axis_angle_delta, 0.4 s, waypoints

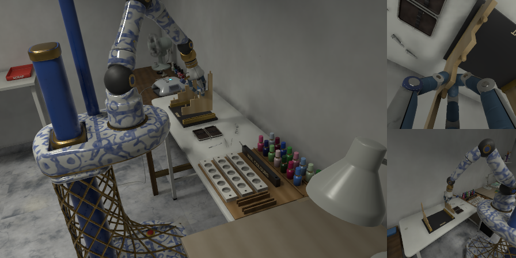R 464 274 162, 23 -2 -97, 0 100 -2, 2, tips 0 -12 146, 6 6 144, -5 6 145. Base. Camera -36 -1220 778, 25 85 -46, 94 -32 -9

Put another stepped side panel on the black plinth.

position: -0.2 1.0 -1.0; rotation: 0.90 -0.16 0.42 0.3; gripper: 1.9; thumb: 0.0 2.4 -1.6; index: -2.3 -1.5 -2.0; middle: 2.4 -1.7 -2.2
